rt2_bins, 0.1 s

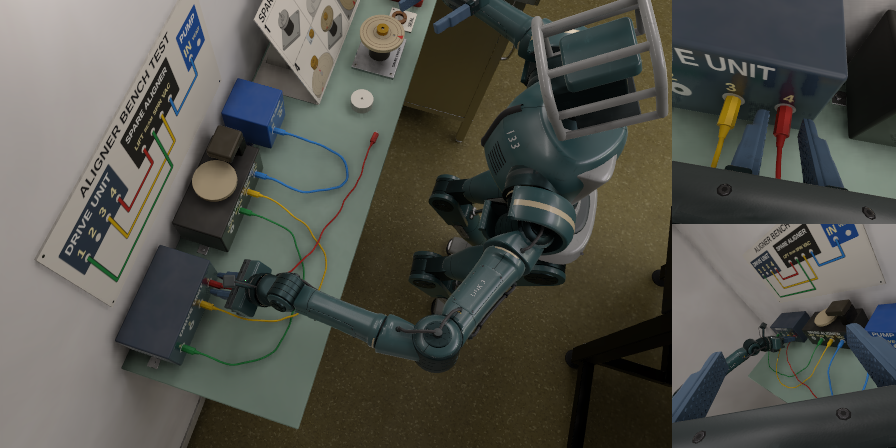R 372 -64 398, 62 77 -13, 68 -62 -39, 110. L 632 494 63, 79 0 -62, -2 -100 -2, 29. Base. Camera 312 725 1229, 10 -36 -93, -95 -30 2

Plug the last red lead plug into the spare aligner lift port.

0 128 128 128 128 128 128 0 117 118 134 128 128 118 189 128 128 128
